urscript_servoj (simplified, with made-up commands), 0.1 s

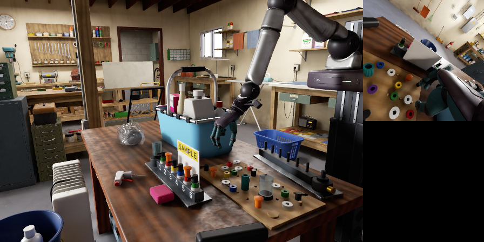R joints 13 63 -1 98 -4 -18 4, 592 -106 119, 0 0 -100, 98 -20 0, 36, tips 15 21 125, 24 72 125, 6 73 125, -10 40 66, -21 39 59. Torso joints 845. Base. Camera 1165 652 435, -44 -87 -22, -89 45 -3
servoj([0.2182, 1.1043, -0.0151, 1.7026, -0.0748, -0.3100, 0.0616])
rq_move(158)
set_thumb([0.015, 0.021, 0.125])
set_index([0.024, 0.072, 0.125])
set_middle([0.006, 0.073, 0.125])
set_ring([-0.010, 0.040, 0.066])
set_little([-0.021, 0.039, 0.059])
set_torso([0.845])
set_base([0.000, 0.000, 0.0000])

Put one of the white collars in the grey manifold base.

servoj([0.2205, 1.1526, -0.0145, 1.6832, -0.0750, -0.3462, 0.0613])
set_index([0.024, 0.073, 0.125])
set_little([-0.022, 0.040, 0.059])
